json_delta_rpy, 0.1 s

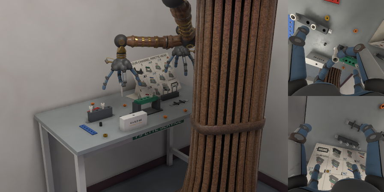R 665 -10 202, 0 0 -100, 0 100 0, 195, tips 0 -110 179, 109 0 179, 0 109 179, -109 0 179. L 425 459 200, 1 0 -100, 100 8 1, 15, tips 0 18 162, 116 0 177, 0 -17 162, -116 0 177. Base. Camera -1631 800 909, 91 -21 -35, -23 -97 -1

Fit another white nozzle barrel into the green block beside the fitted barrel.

{"right": {"position": {"x": -0.2, "y": -0.4, "z": 0.1}}, "left": {"position": {"x": 0.3, "y": -22.5, "z": 0.6}, "grip": 0.00}}
